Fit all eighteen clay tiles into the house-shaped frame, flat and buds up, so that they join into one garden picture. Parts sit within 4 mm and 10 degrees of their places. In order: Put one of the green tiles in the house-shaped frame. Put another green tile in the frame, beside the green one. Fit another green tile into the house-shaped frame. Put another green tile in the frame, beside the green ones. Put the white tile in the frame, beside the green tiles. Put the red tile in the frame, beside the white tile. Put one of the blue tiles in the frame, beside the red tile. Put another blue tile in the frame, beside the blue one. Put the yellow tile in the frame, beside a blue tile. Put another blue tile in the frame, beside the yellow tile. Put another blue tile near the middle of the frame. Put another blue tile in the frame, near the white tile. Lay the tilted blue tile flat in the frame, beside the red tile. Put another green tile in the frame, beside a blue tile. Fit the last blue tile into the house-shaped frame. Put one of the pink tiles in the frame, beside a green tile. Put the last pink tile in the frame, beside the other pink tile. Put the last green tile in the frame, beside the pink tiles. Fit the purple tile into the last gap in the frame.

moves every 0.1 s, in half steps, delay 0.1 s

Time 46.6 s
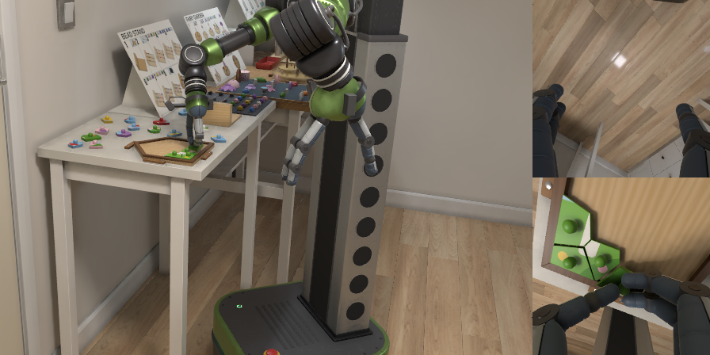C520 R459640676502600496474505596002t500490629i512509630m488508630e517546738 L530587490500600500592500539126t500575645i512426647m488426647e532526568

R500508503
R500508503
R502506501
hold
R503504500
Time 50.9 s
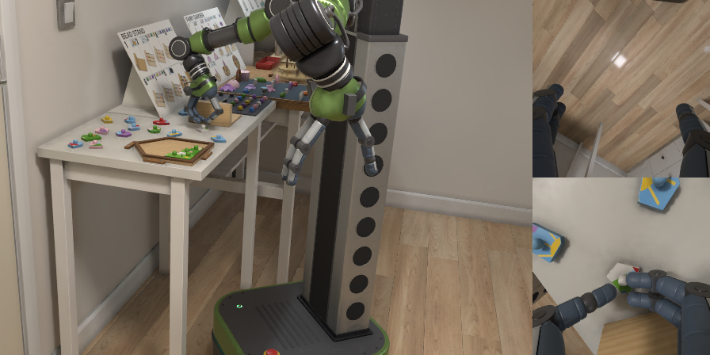C520 R459641735504600497413505550009t500487629i512513631m488513630e515547725 L530587490500600500592500539126t500575645i512426647m488426647e532526568

R502514501500504500500
R502520501
R500520503
R502516501
R502512501
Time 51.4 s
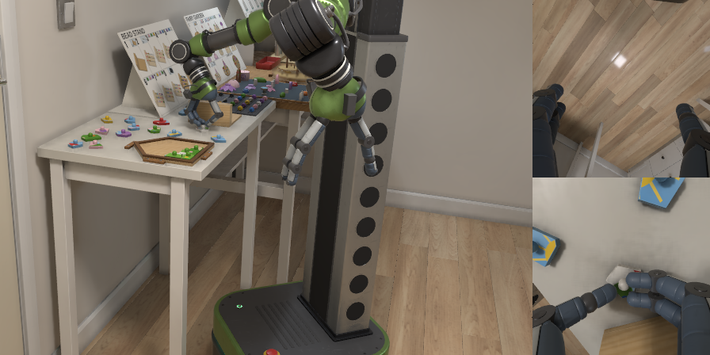C520 R459643735504600497414505551009t500487629i512513631m488513630e514547725 L530587490500600500592500539126t500575645i512426647m488426647e532526568

hold
hold
Rt500499500
hold
Ri500499500
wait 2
Rt500504500i500496500m500496500
Ri500495500
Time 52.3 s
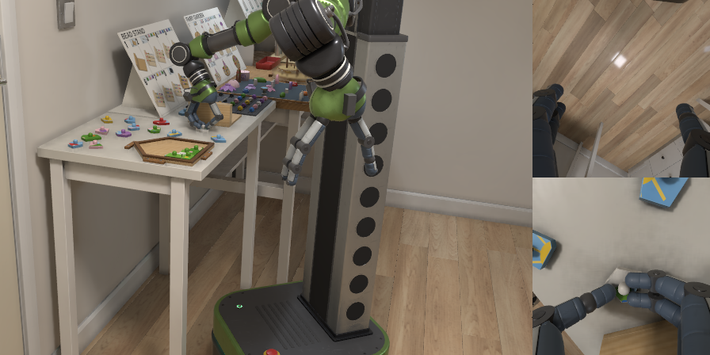C520 R459645734504600497414505551010t500486629i512513630m488513630e514547726 L530587490500600500592500539126t500575645i512426647m488426647e532526568

Rt500504500i500495500m500496500
Rt500504500i500495500m500495500
Rt500499500i500501500
Rm500495500
R500502503t500502499i500498499m500500499
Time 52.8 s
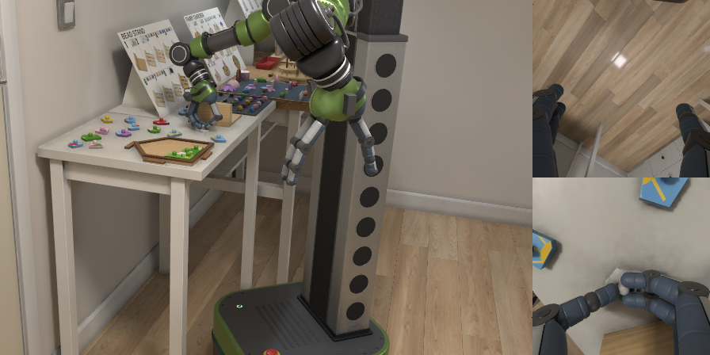C520 R459645734504600497414505551002t500489629i512509631m488508631e514547726 L530587490500600500592500539126t500575645i512426647m488426647e532526568

Rm500500499
hold
hold
hold
R500498503
R500492503
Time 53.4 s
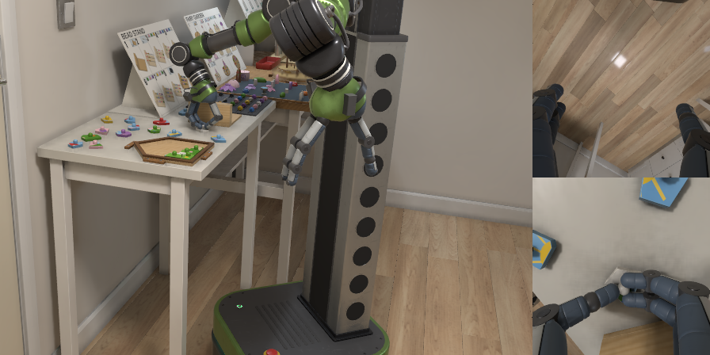C520 R459645734504600497414505551001t500490629i512508631m488508630e514547726 L530587490500600500592500539126t500575645i512426647m488426647e532526568

R500486503
R502482501
R502486501
hold
hold
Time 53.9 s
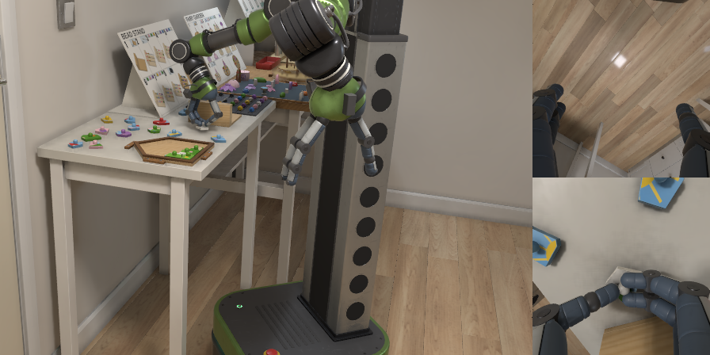C520 R459642734504600497414505551001t500490629i512508631m488508630e515547725 L530587490500600500592500539126t500575645i512426647m488426647e532526568

hold
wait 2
R500488503
R500474497
R497462478499504504500
R491458451500506507500
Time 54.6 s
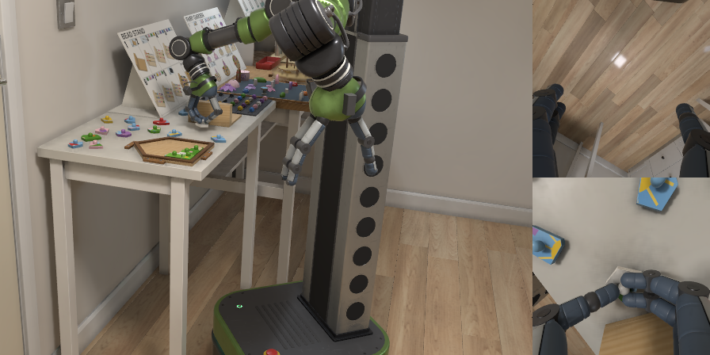C520 R459640734504600497414505551001t500490629i512508631m488508630e516547725 L530587490500600500592500539126t500575645i512426647m488426647e532526568

R483462415497510510500
R476468382496512509500
R471478359491516506500
R467486346490518503500
R465494342490518500500
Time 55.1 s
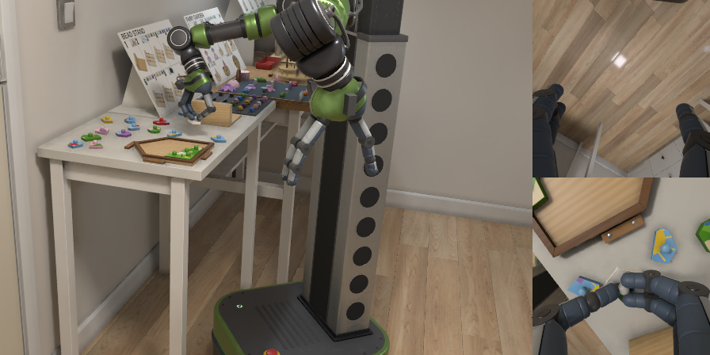C520 R454633712498600496419501558001t500490629i512508631m488508630e521546729 L531587490500600500592500539126t500575645i512426647m488426647e532526568

R465502342491518496500
R468510349494518491500
R469516360497516490500
R474524384502514491500
R481530411503510492500
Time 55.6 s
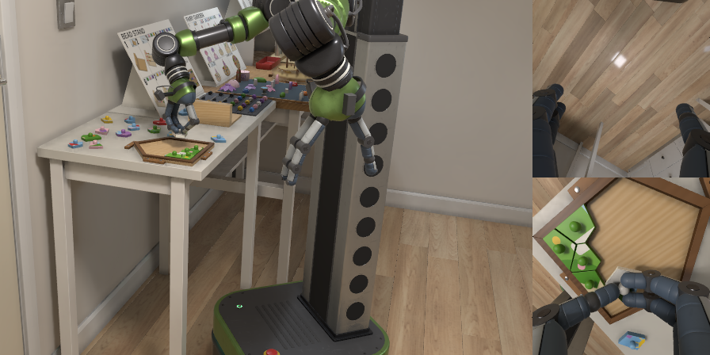C520 R447634680502600494427505568001t500490629i512508631m488508630e507548731 L530587490500600500592500539126t500575645i512426647m488426647e532526568

R489532447502506494500
R495528476
R499518494
hold
R500502503
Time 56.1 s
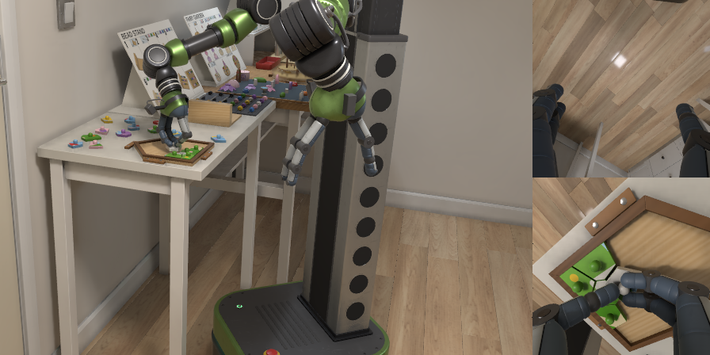C520 R445640671505600496429507571001t500490629i512508631m488508630e497548726 L530587490500600500592500539126t500575645i512426647m488426647e532527568

hold
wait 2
R500502503500502500500
R500504503
R500506503498502499500
R502508501
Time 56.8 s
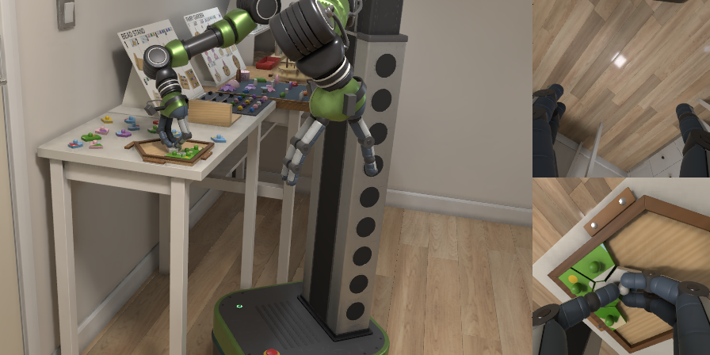C520 R445641671505600495430507571001t500490629i512508631m488508630e497548725 L530587490500600500592500539126t500575645i512426647m488426647e532526568

R502508501
R502506501
R502504501
R503504500
hold
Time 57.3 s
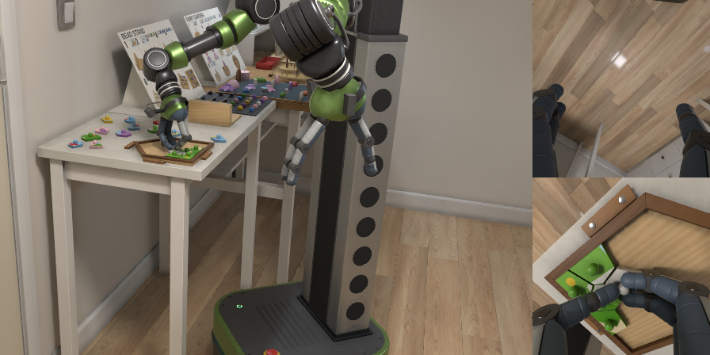C520 R445642671505600495430507571001t500490629i512508631m488508630e496548725 L530587490500600500592500539126t500575645i512426647m488426647e532527568

R502504501
hold
hold
hold
Rt500501499i500499499m500500499
